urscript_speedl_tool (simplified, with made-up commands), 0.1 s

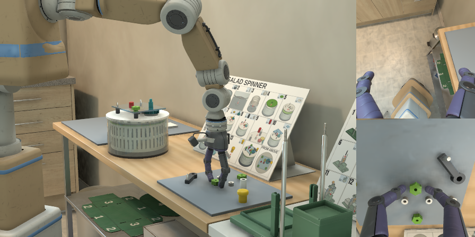R 105 477 1412, 0 100 0, -43 0 90, 40, tips 0 -29 146, 0 28 146. L -638 249 2000, -16 89 43, 94 0 35, 126, tips 0 95 133, 0 -94 134. Base. Camera 500, 0 21 98, 100 1 0

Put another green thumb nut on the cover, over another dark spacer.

right: speedl(in_tool([0.000, 0.000, 0.000, 0.00, 0.00, 0.00]), a=5)
right: rq_move(189)
right: set_thumb([0.000, 0.025, 0.000])
right: set_index([0.000, -0.022, -0.001])
left: speedl(in_tool([0.000, 0.000, 0.000, 0.00, 0.00, 0.00]), a=5)
left: rq_move(0)
left: set_thumb([0.000, 0.000, 0.000])
left: set_index([0.000, 0.000, 0.000])
set_base([0.000, 0.000, 0.00])
